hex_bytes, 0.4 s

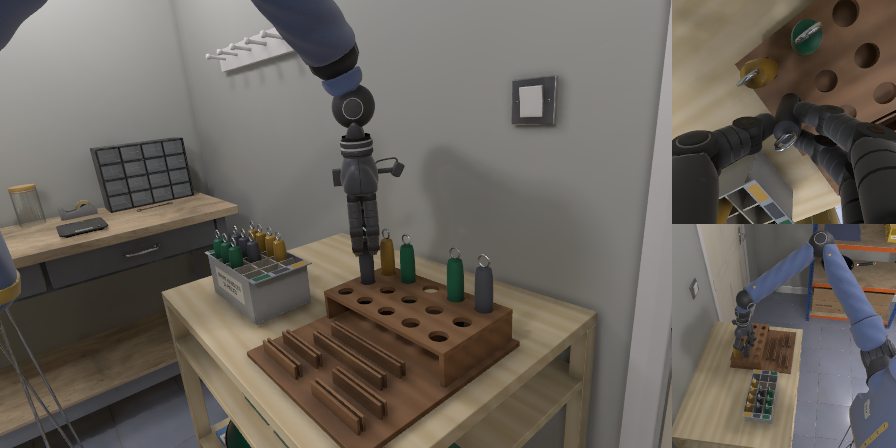R 31 275 787, 0 100 8, -2 8 -100, 15, tips 0 -19 176, 15 18 178, -15 19 178. Base. Camera 432, -3 28 96, 100 10 0

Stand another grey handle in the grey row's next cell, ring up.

7A07943D1800800800FF8800800800800800800800800800800800800
